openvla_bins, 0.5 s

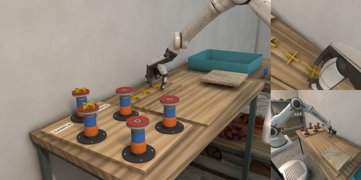R 119 -28 1518, 4 94 34, -80 -18 58, 33, tips 22 29 177, 21 104 178, 9 62 105, -14 57 93, -30 55 84. Base. Camera 1355, -4 -94 -34

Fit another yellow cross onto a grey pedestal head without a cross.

127 110 121 128 128 128 30 128 135 127 129 121 127 128 128 122 128 128 123 128 130 123 128 128 128
